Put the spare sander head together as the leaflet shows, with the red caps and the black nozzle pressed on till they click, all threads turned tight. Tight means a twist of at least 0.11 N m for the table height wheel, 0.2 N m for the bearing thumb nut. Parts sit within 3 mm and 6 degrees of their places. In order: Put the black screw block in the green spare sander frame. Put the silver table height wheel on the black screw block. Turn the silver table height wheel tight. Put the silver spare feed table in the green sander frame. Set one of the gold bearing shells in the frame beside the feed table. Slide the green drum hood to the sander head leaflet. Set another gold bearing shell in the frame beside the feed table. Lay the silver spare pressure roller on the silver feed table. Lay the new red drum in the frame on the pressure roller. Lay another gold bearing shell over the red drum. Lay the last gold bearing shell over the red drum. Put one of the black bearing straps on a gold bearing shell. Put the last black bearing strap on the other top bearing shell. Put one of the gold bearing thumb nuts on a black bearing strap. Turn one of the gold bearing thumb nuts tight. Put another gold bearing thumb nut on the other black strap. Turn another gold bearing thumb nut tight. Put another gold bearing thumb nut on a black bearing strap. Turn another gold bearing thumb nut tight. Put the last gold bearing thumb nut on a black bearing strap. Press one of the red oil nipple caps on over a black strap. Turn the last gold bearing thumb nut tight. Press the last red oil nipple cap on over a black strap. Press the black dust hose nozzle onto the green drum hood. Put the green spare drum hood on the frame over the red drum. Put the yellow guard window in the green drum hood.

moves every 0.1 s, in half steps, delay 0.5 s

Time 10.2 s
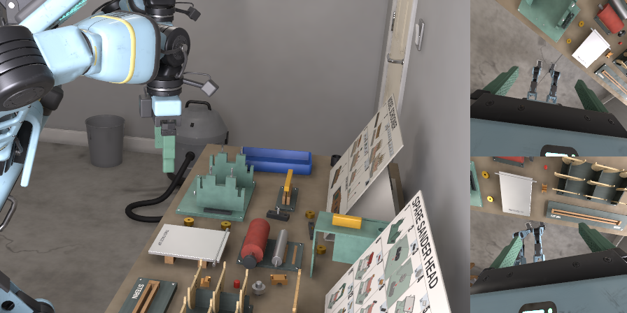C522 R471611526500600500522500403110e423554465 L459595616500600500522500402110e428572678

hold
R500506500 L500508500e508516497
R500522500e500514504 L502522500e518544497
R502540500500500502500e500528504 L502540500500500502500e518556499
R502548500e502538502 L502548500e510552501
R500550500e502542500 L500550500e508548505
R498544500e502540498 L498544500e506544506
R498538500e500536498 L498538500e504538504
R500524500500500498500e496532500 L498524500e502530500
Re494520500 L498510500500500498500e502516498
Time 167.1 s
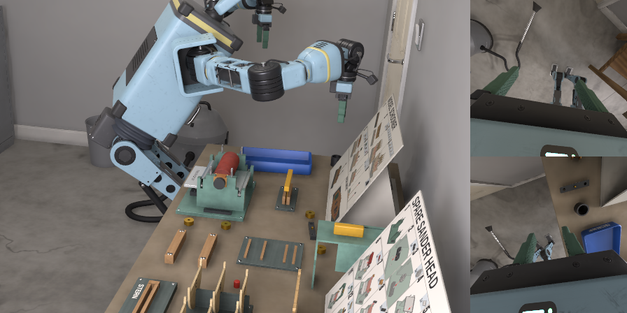C522 R594655720500600500463500407050e528615684 L533635896500600500515500401110e489606952

R541526461500572498500
R541530461500572498500
R541530461500570498500
R541532461498570500500
R538532465498566500500
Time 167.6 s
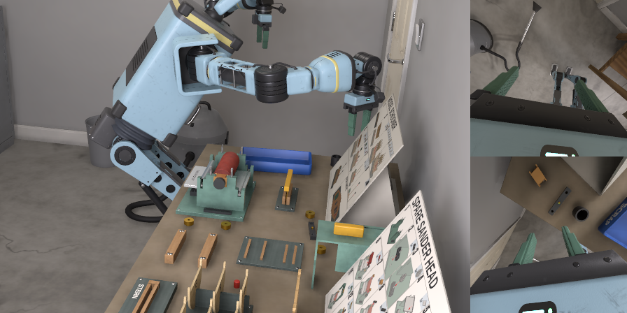C522 R607663708499600500409499458050e533616687 L533635896500600500515500401110e489606952

R532532472500560498500
R523528480500546498500
R513522487498532498500
R506512494498516498500e504498504
hold
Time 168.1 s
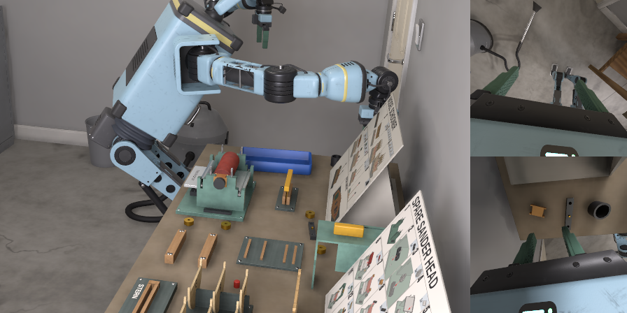C522 R617671698499600500401499517050e541620695 L533635896500600500515500401110e489606952

R500498500500500500500
R500500500
hold
R500500500
hold
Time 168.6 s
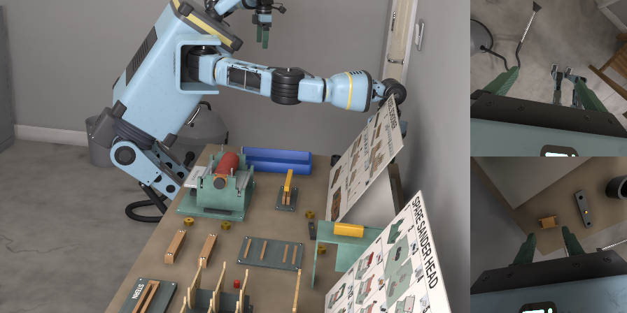C522 R621677694500600500412500547050e544621698 L534635896500600500515500401110e489606952

R498506502
R496520506
R496530506
R498530502
R500522500500502500500
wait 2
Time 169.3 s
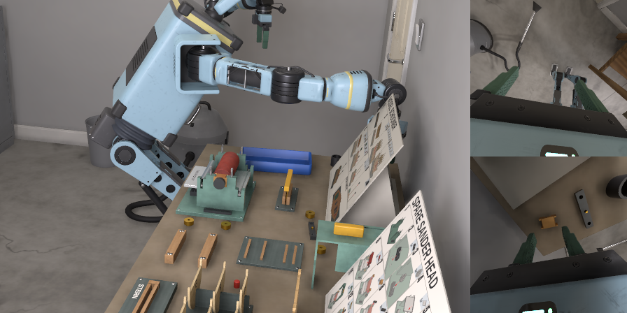C522 R621678695500600500412500547050e544622698 L533635896500600500515500401110e489606952

hold
R500500500500500500496
hold
R500500500500500500496
hold
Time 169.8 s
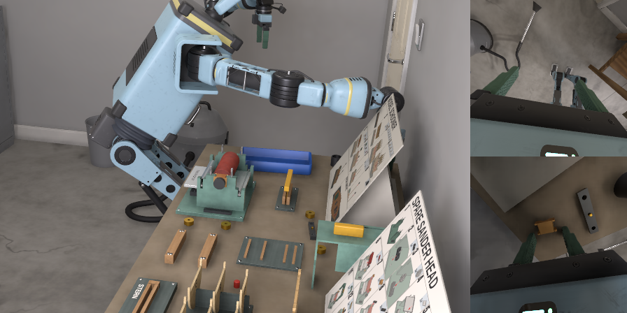C522 R620683695500600500412500548050e544624698 L533635896500600500515500401110e489606952

R500500500500500500496
hold
R500500500500500500496
hold
R500500500500500500496
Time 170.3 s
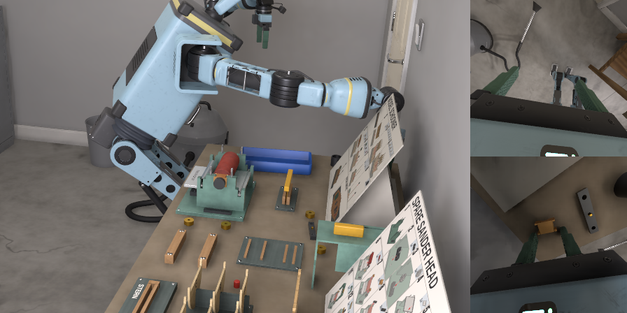C522 R620683695500600500412500548044e544624698 L533635896500600500515500401110e489606952

hold
R500500500500500500496
hold
hold
hold
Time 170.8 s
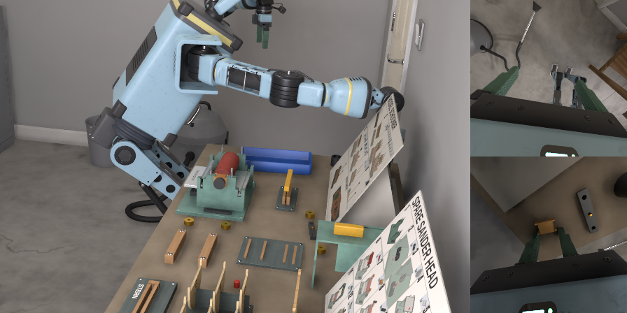C522 R620683695500600500412500548034e544624698 L533635896500600500515500401110e489606952

R494470504500496500500
R483442511500492500500
R460430527500486500500
R441434540500480502500
R427436550502476502500e446474452
R418438556502476502500
R412438561500474502500
R410438563500474502500
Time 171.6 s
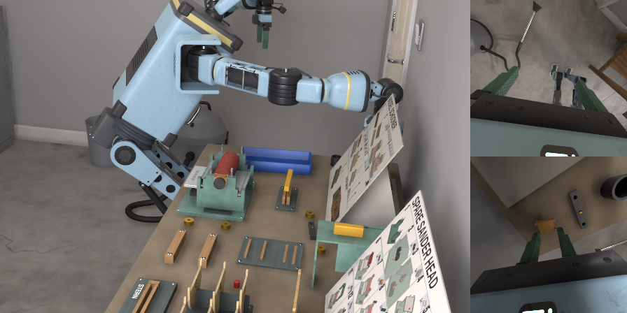C522 R616673698500600499410500543033e539620693 L534635896500600500515500401110e489606952

R411442565502474502500
R410444563502472502500
R408446563500472502500
R409448565500474502500
R412454563500476504500
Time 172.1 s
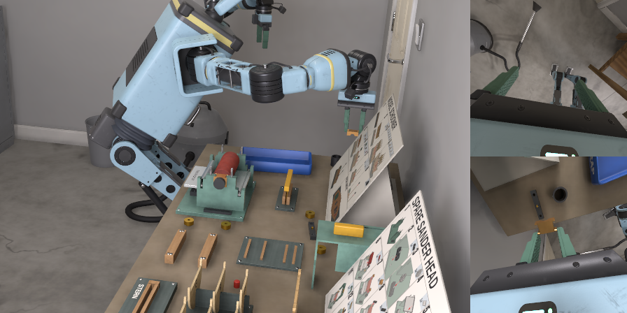C522 R592655715501600499402501518033e525616682 L533635896500600500515500401110e489606952

R420462556500478504500e494482498
R435476545502480502500
R452492534502486502500
R473502520500492502500
R491502509
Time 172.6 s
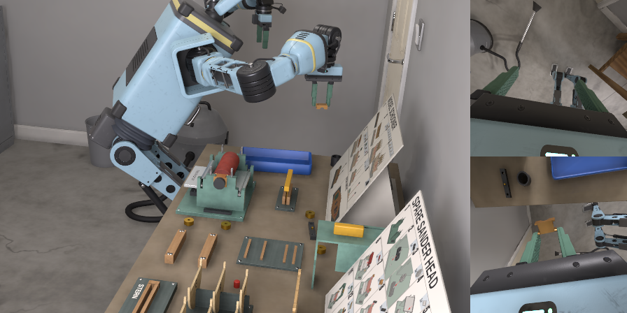C522 R570642730500600499400500496033e519613678 L533635896500600500515500401110e489606952

hold
hold
B499499498
B494496488
B487492472
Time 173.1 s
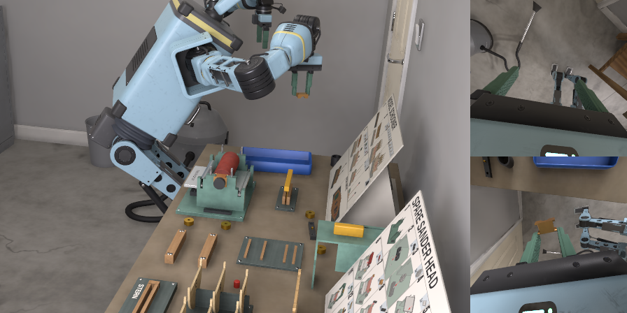C522 R559639738500600499401500484033e519611678 L534635896500600500515500401110e489606952

B480488455
B474485443
B470483436
B470483435
B473484440
B478487451
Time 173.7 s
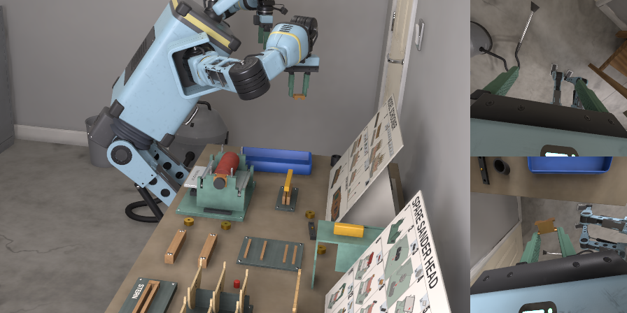C522 R549639726499600499400499492033e504611670 L536635885500600500507500400110e496606945

B485491466
B493495483
B499496496
B501491501
B501482501
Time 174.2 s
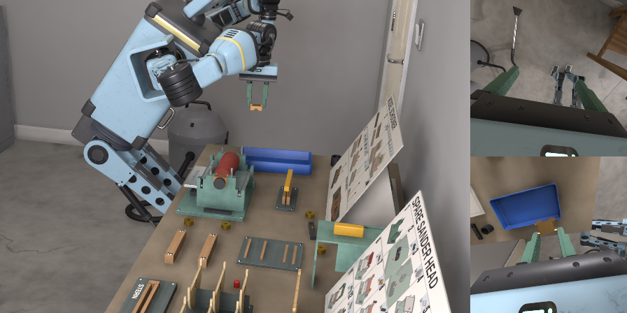C522 R515639697500600500401500513033e457611651 L536635856500600500486500401110e511606921

B500475500
B499472500
B499472500
R500498502 B500476500
B500483500
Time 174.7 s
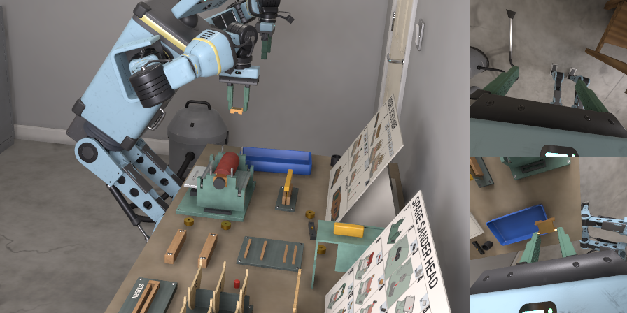C522 R508639690499600499402499518033e450611645 L536635848500600500482500402110e512606914

B500492500
B501496500
B503491500
B506482500
B508474500
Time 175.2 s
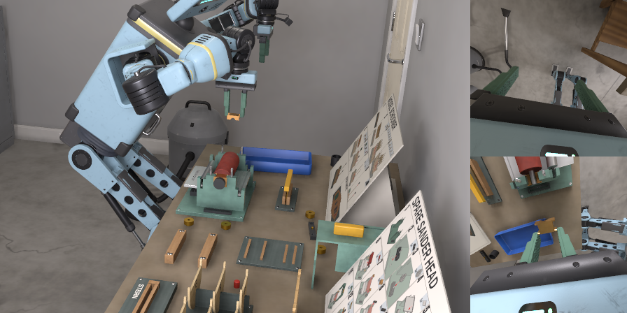C522 R505639676500600500402500518033e448611632 L533635833500600500482500402110e509606901

B508471500
B507473500
B506478500
B504486500
hold
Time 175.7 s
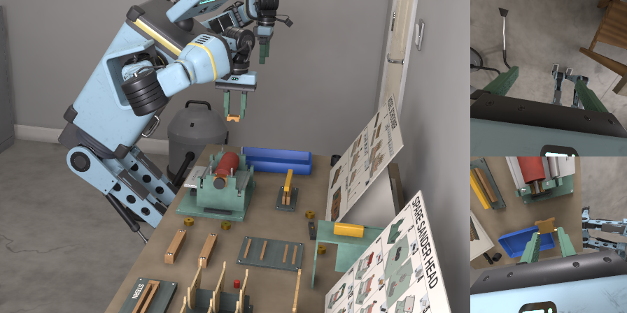C522 R506639668500600499402500518033e449611625 L534635825500600500482500402110e510606893

hold
hold
hold
hold
hold
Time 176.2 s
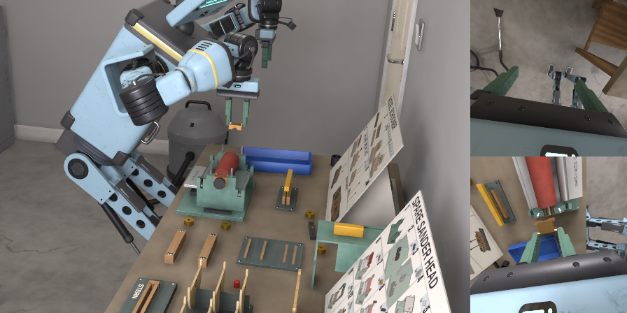C522 R507639657499600500402499518033e450611614 L535635814500600500482500402110e511606883

hold
R500504500
R498530498
R494556496500502500500
R494562496
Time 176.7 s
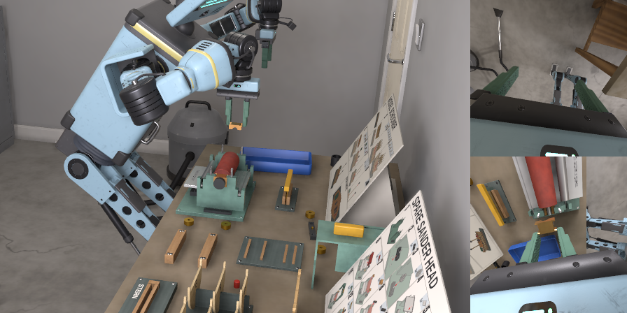C522 R507639658499600500402500518033e450611615 L535635815500600500482500402110e511606883

R496554498
R498542500
R498528500
hold
R500504500
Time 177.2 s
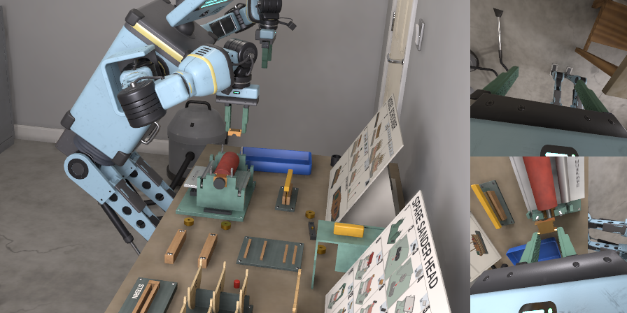C522 R506647657499600499402499519033e446615614 L535635815500600500482500402110e511606883

hold
hold
hold
R498504500502500498500
R498508500
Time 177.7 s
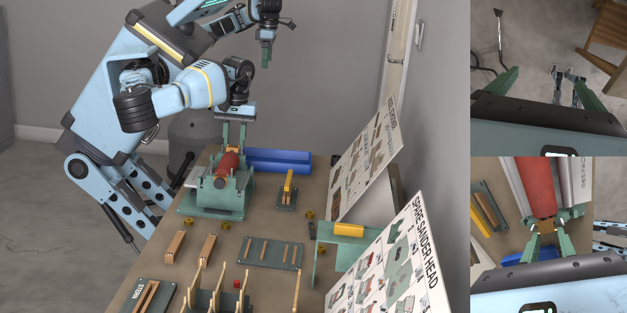C522 R506655657500600499402500519033e445617613 L535635815500600500482500402110e511606883

R496510500
R498510500
R500510500
R500510500
R500508500
R500508500
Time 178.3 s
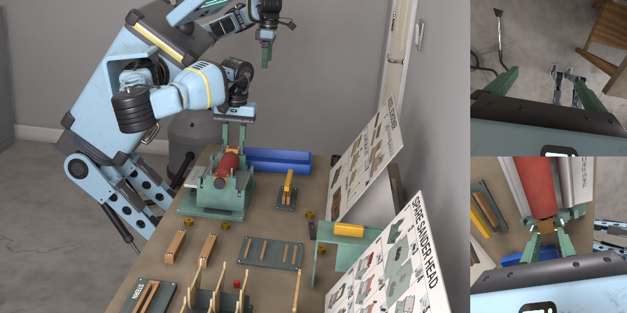C522 R506657657500600500402500519033e443617613 L534635815500600500482500402110e511606883

R500510500
R500510500
R500508500
R500504500
R500500500
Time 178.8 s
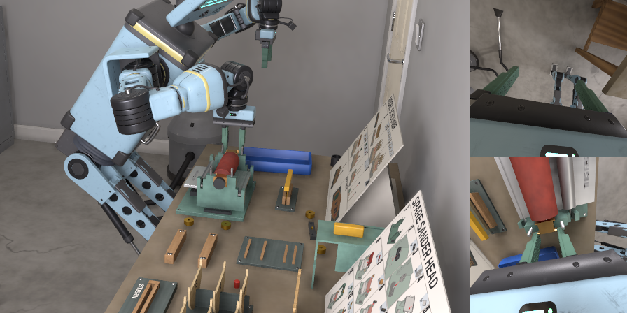C522 R505659657501600500402500519033e443618613 L535635815500600500482500402110e511606883

hold
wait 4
R500500500500500500514
R500500500502500500506
hold
R500500500500500500496
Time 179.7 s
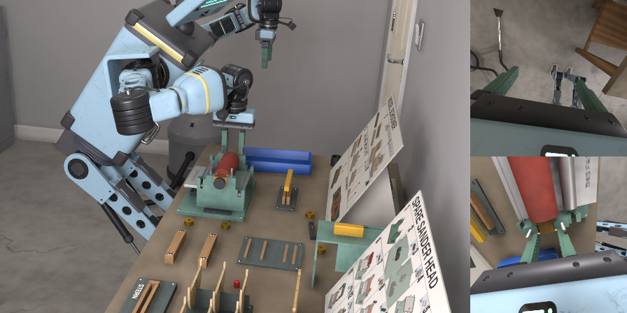C522 R505661657500600500402500519033e443618613 L535635815500600500482500402110e511606883

hold
R500500500500500500496
hold
hold
hold
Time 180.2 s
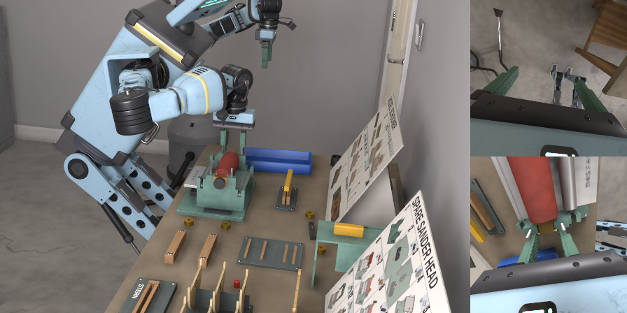C522 R505661657500600501402500519043e442618613 L535635815500600500482500402110e511606883

hold
R500474500
R502446500500498500500
R510432503498492500500
R525432510496484500540
R558452528492470501540
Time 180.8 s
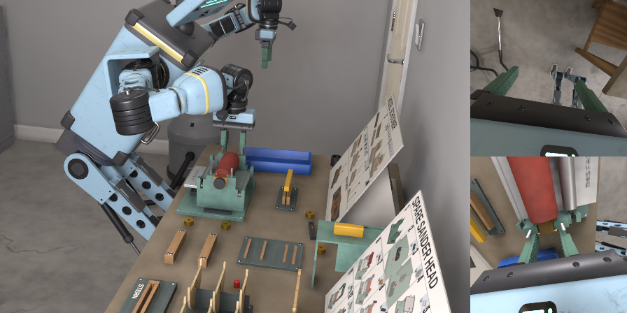C522 R505661657500600501402500519039e442618613 L535635815500600500482500402110e511606883

R591476543488454501540
R610492552486446501540e623474541
R612500552488446499540e612478548
R610504552488446495540e600484553
R610508552487446493540
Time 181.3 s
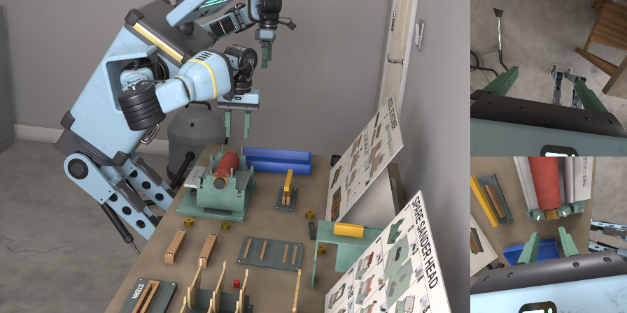C522 R512645660501600498400501506039e454613615 L534635815500600500482500402110e511606883

R612510552487446493530
R614512554489446493500
R614516554491444491500
R614518552491444489500e561502564
R612520552491446489500e555502566
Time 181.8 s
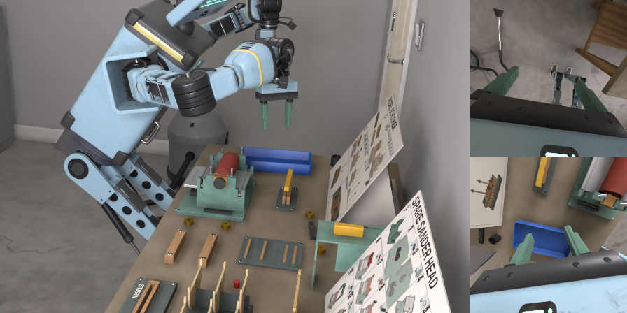C522 R544645675507599487412500452081e484609629 L534635815500600500482500402110e511606883

R610522554493446488500e551504566
R602528549493450488500
R589528542495456486500
R564530529497466490500
R542528519499476492500
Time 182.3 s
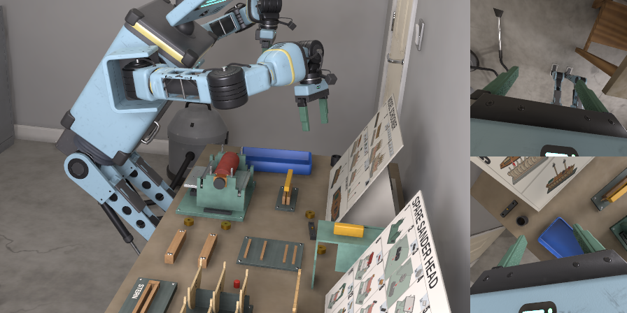C522 R572649689520597486443500418090e503609648 L535635815500600500482500402110e511606883

R521518508500488494500
hold
hold
hold
R510526497
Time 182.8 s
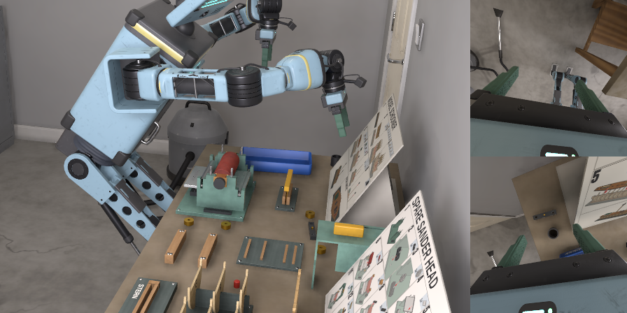C522 R592657699532594492476500403090e511613661 L535635815500600500482500402110e511606883

R520552497
R524570496
R524570496500502500500
R520560495e505524516
R514542497
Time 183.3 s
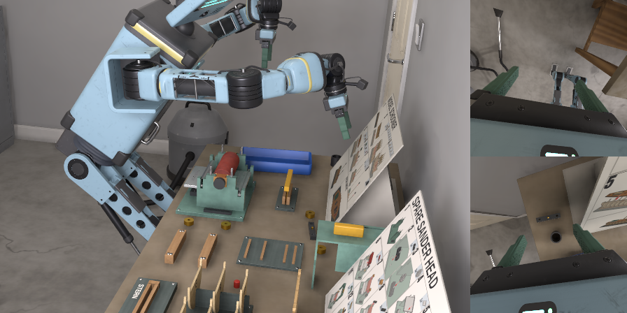C522 R594661699533594493478500403090e512615661 L534635815500600500482500402110e511606883

R506522500
hold
hold
hold
R506512498
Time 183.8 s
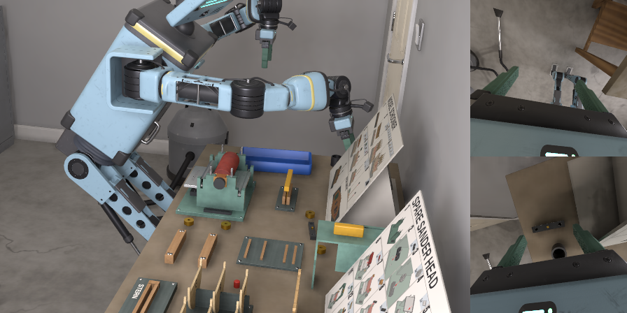C522 R599675698533594492477500403090e514623665 L535635815500600500482500402110e511606883

R512524497
R512528499
R508522499
R504512498
hold
R500500500
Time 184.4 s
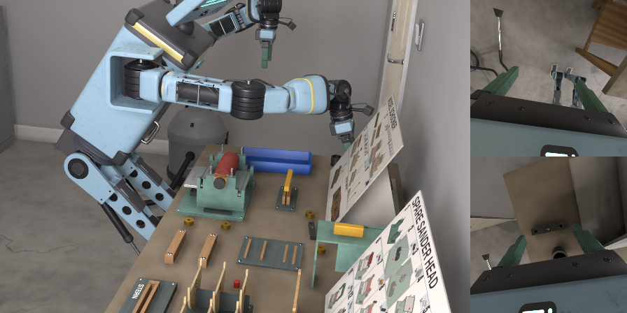C522 R600678698533594492477500403090e514625667 L534635815500600500482500402110e511606883

hold
R500500500500500500492
hold
R500500500500500500492
hold
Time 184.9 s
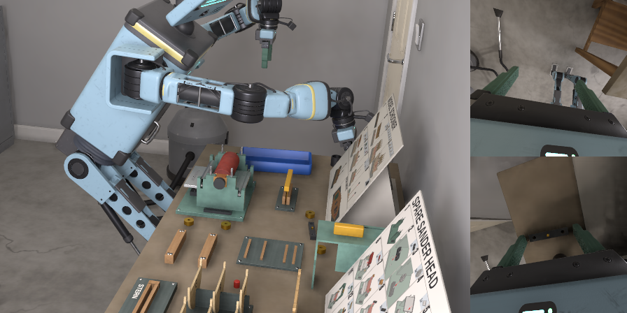C522 R602682698533594492477500403090e515627668 L535635815500600500482500402110e511606883

R500500500500500500492
hold
hold
hold
R496470502500494500492
R494438506500486500500
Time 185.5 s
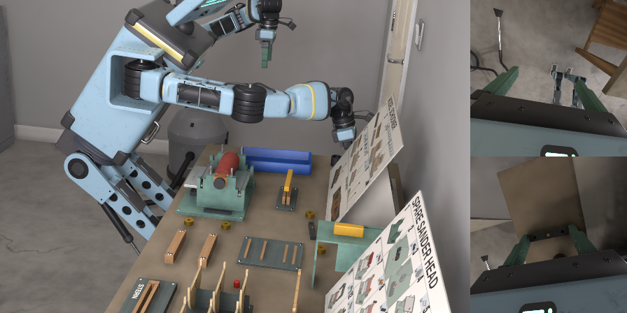C522 R602682698533594492477500403074e515627668 L535635815500600500482500402110e511606883

R503410516500468500500
R508398529500452500500e500450506
R487396535500444500500
R450406532500442500500
R417428522500442500500
R395448516500442500500e456482421
